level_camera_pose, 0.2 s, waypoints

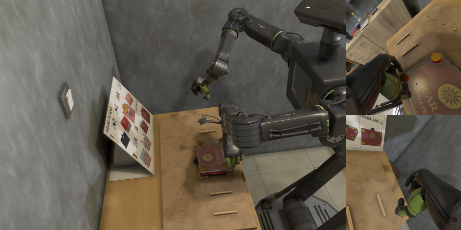R 35 863 1277, -1 100 0, -68 -1 73, 21, tips 17 22 106, 17 72 108, 7 43 74, -10 41 65, -21 39 60. L 114 942 903, -1 100 0, -3 0 100, 17, tips 17 -25 106, 17 -69 108, 7 -44 74, -10 -40 65, -21 -40 59. Base. Camera 992, -7 59 80, 99 11 0
R509716569499600500432499573021t500500500i500500500m500500500r500500500l500500500 L529736476499600500497500600017t500500500i500500500m500500500r500500500l500500500 B500500500

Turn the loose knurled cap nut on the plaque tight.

Rt500501500m500500499l501500499 L528736476500600499449500586018t501501500i499499500r500501500l500501501
